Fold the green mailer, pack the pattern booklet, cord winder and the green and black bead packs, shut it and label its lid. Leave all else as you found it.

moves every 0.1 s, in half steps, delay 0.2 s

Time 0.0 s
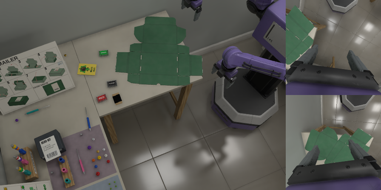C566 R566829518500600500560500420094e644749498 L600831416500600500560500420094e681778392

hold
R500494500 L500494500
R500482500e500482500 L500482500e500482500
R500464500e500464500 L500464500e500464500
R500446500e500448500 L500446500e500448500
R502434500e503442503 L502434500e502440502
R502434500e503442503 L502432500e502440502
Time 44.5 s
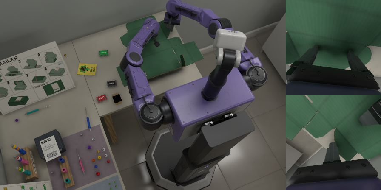C566 R545874524501600500401501517000e592788464 L506880510489596527407500463094e487798421

R518496522510470510500
R503498544523442517520 L500530500
R481504557532420522500
R468510560538416523540 L500530500
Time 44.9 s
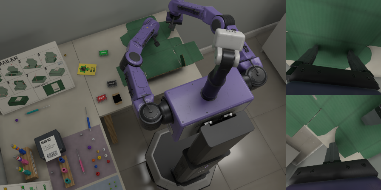C566 R547873526496600505400496503000e596782466 L506880510489596526407500463094e487798421

R464518541527440525500
R465526519512468529530e539530517
R467526503497488530500e538536515
R470522497492496527506e531532509
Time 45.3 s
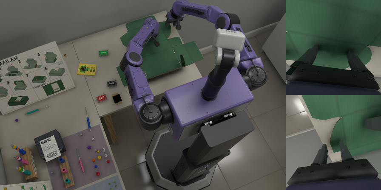C566 R542874533478596516407485466069e602783468 L506880510489596526407500463094e487798421

R472512498490500525500
R476504497490500525495
R482492498488500528500
R490482500486500534491
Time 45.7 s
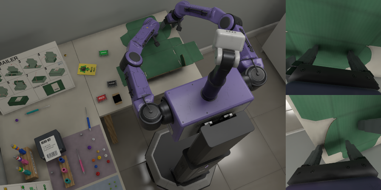C566 R538876532464592512411470465069e606788469 L506880510489596526407500463094e487799421

R491478502483500541500 L500530500
R487482501481500547484
R491492502482500545500
R493504505483500539482
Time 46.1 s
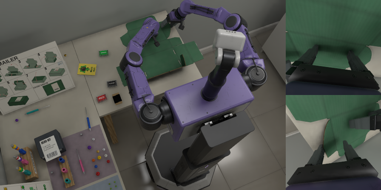C566 R537873531445583504420449469046e615792471 L506880510489596526407500463094e487799422

R497520503488500528500
R501532504492500519488
R502530502
hold
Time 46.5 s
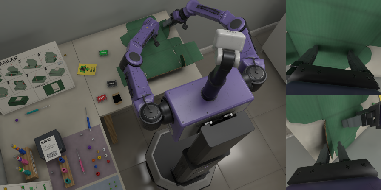C566 R536874531431572498431433473017e619800471 L506880510489596526407500463094e487799421

R497512503
R495510503500500500483
hold
hold
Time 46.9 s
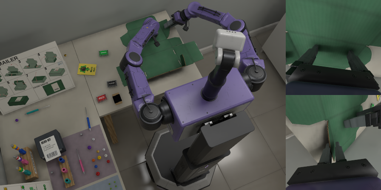C566 R537875531429571498432432473003e620802470 L506880510489596526407500463094e487799421

hold
L495518503
L491506504
L487492505498500500500
L485480501
L499474461498500500500
